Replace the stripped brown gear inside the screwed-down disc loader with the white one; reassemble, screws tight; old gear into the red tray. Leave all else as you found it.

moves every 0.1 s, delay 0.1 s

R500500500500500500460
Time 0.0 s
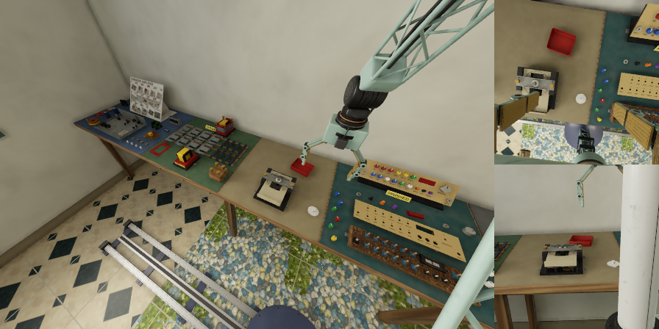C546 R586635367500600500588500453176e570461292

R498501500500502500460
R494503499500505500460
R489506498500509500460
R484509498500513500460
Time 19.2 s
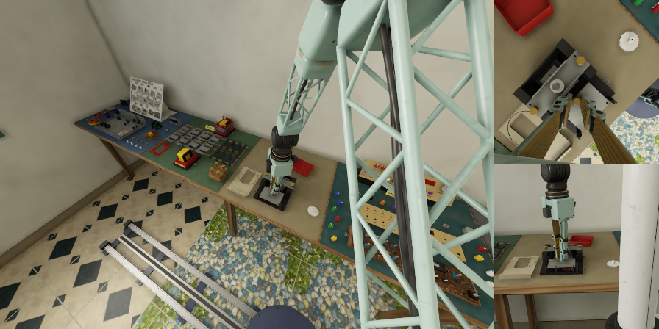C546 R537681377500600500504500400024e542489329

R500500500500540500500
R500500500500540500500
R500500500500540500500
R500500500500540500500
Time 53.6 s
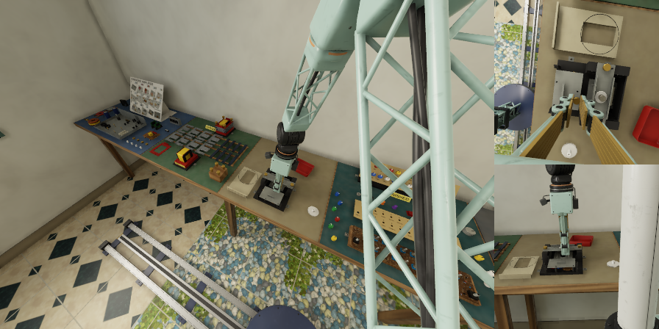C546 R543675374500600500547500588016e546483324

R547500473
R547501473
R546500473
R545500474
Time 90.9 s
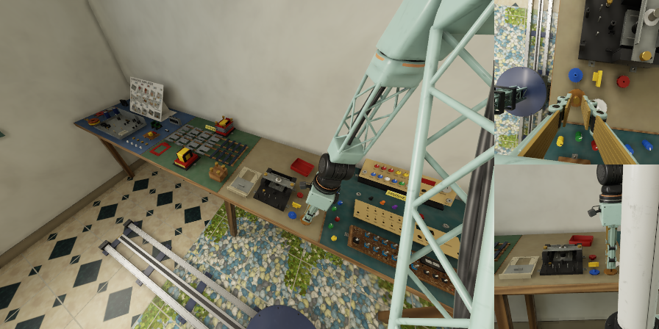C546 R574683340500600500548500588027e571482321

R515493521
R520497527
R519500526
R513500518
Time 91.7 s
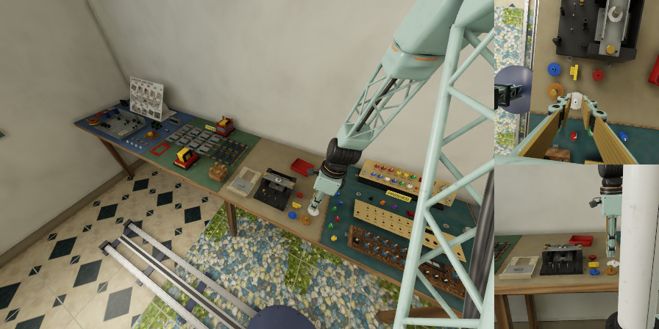C546 R583680353500600499548501588027e577482320

R506504497
R511508494
R509517496
R502522499501500500500
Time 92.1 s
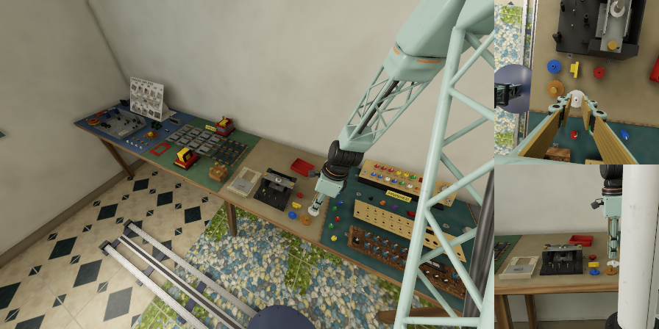C546 R586682352500600500548500588027e579483321

R500518501
R500509500
hold
R500501500
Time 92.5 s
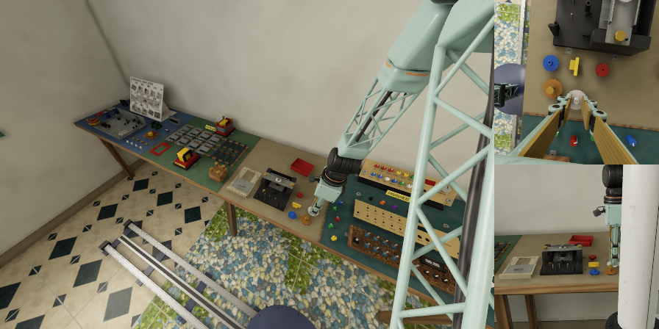C546 R586689352500600501548500588027e581489326

hold
R500500500500500500482
hold
hold
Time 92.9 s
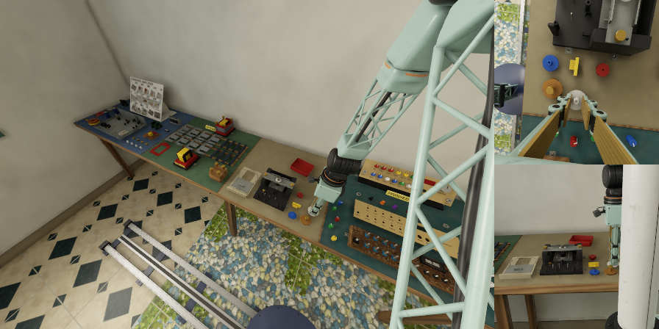C546 R586689351500600501548500588025e581489326

hold
hold
hold
R500500500500499500496
hold
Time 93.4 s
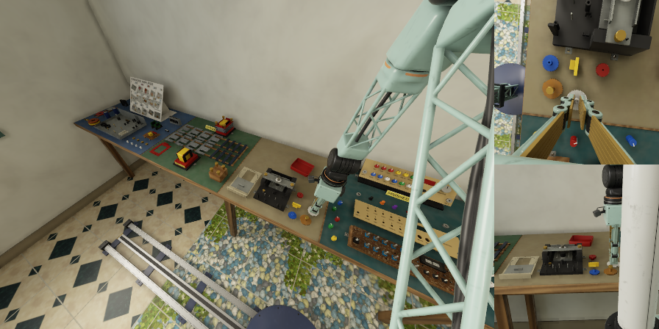C546 R586689351500600501548499588012e581489326

hold
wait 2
R499491500
R497482501
R489475503
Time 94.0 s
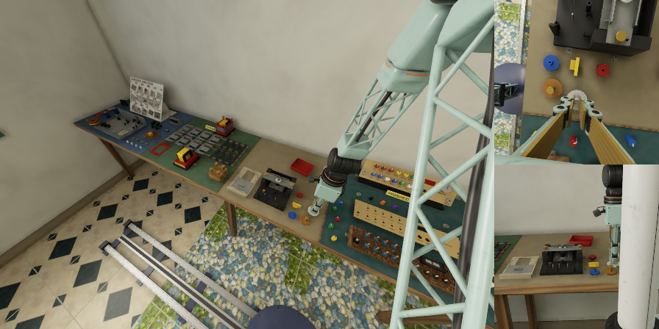C546 R586688351500600501547499588012e580488325

R480476507
R466483511499500500500
R456492515
R450499517
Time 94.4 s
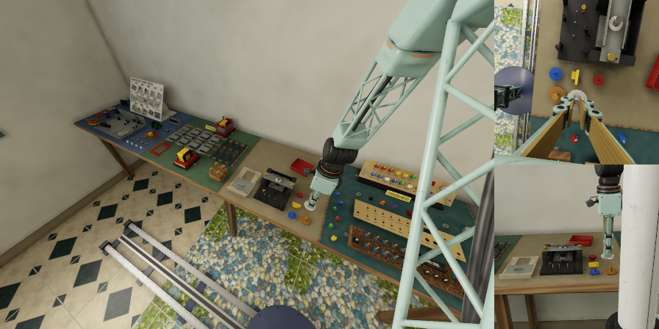C546 R577678354500600501547499588012e571480320

R448500516
R447500517
R449500516
R456501514
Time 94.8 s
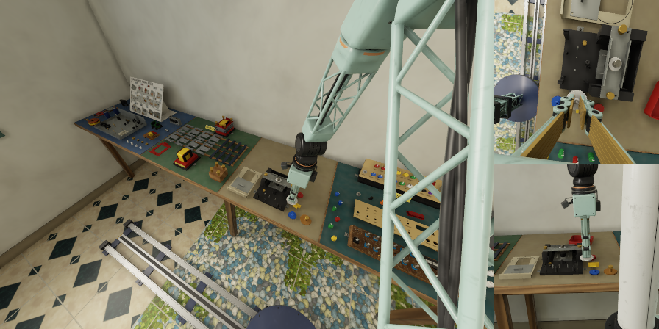C546 R555677361502600500547499588012e554481322

R464503512
R477507507
R489510503
R496507501
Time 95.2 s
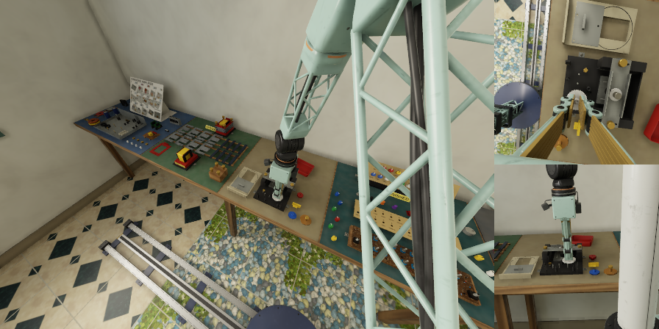C546 R540679366502600500547499588012e543484324

hold
hold
R501501500
hold
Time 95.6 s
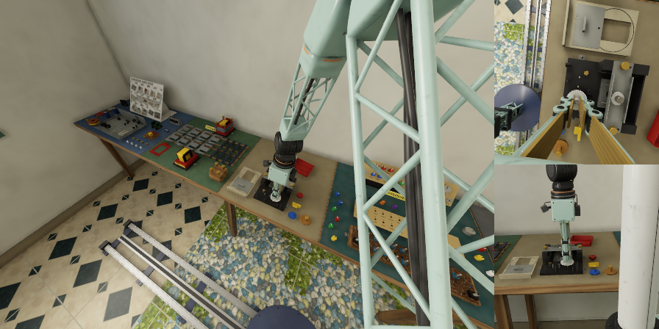C546 R539680367500600501547500588012e543485325

hold
R500501500
R500504500
R500506500
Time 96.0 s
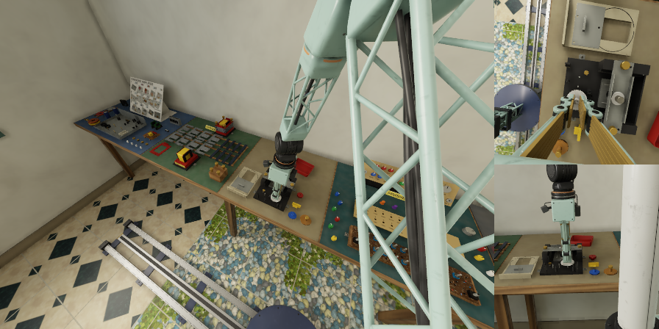C546 R539681367500600500547500588012e543485326

R500506500
R500499500
hold
hold
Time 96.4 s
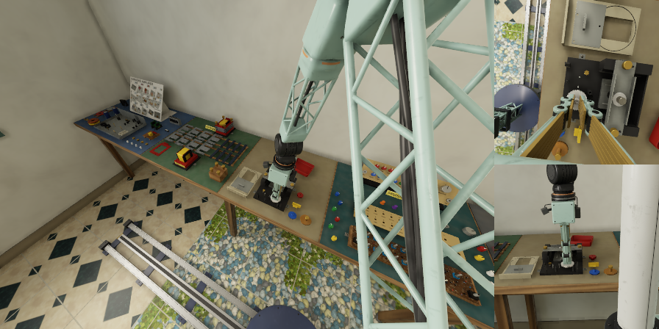C546 R539682367500600500547500588012e543486326

hold
hold
hold
hold
R500503500
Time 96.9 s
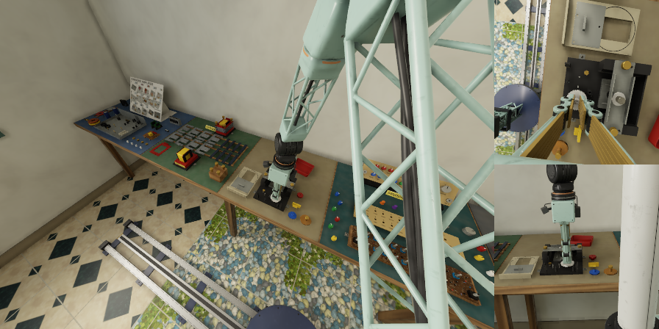C546 R539682367500600500547500588012e543486326

R500505500
R500506500
R500505500
R500505500
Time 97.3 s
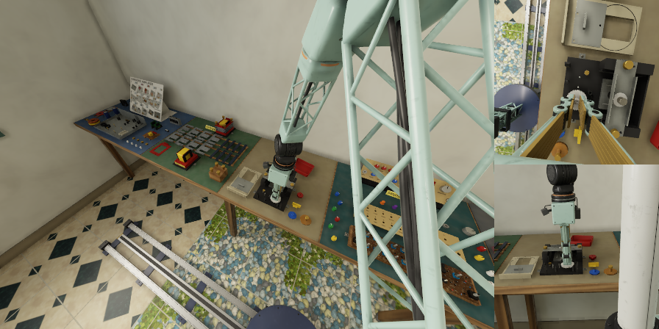C546 R539683367500600500547500588012e543487328

R500506500
R500506500
R500504501
hold
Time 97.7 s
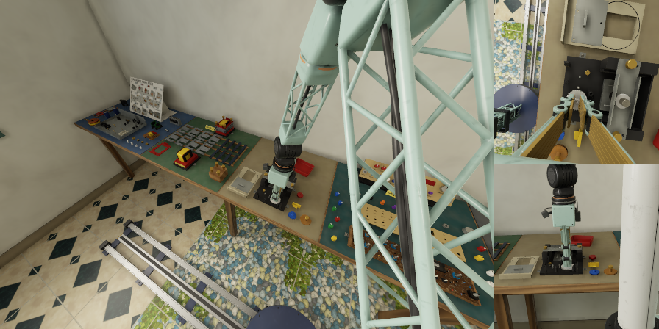C546 R539686367500600500547500588012e542489329

R500500500
hold
R500500500500500500504
hold
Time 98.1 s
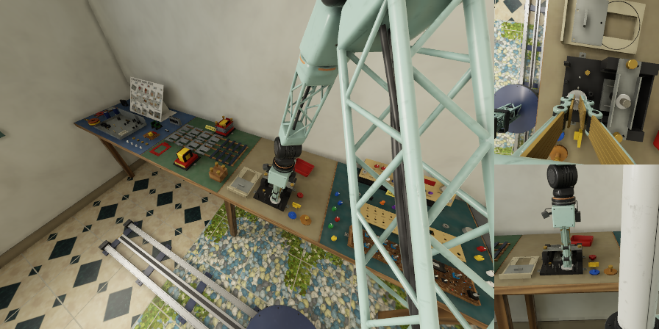C546 R539686367500600501547499588012e542489329

hold
hold
R500500500500500500511
hold
hold
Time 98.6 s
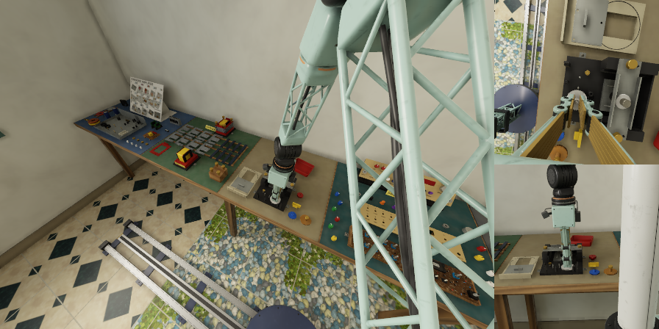C546 R539686367500600500547500588012e542489329

hold
hold
hold
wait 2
R500490500
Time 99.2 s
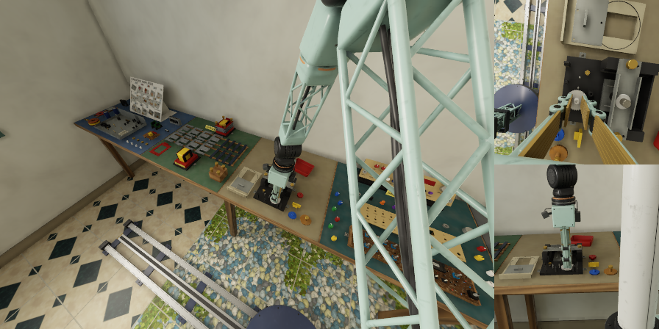C546 R539686367500600500547500588023e542489329

R501480500
R505480498
R512489497500500500495
R524496495
